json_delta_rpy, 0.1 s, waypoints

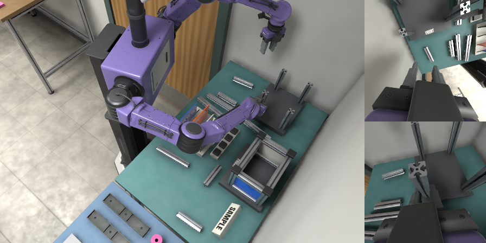R 576 141 127, 25 73 -64, 95 -32 0, 25. L 530 329 297, 0 -1 -100, -73 -68 0, 38. Base. Camera 488 -752 1239, -17 51 -84, 94 34 1

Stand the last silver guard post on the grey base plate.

{"right": {"position": {"x": 0.1, "y": 0.0, "z": -6.4}, "rotation": {"roll": -0.2, "pitch": 0.2, "yaw": 0.8}, "grip": 0.00}, "left": {"position": {"x": -0.5, "y": 0.6, "z": 0.3}, "rotation": {"roll": -0.1, "pitch": -0.2, "yaw": 0.0}}, "base": {"forward": 0.0, "left": 0.0, "turn_left": 0.1}}
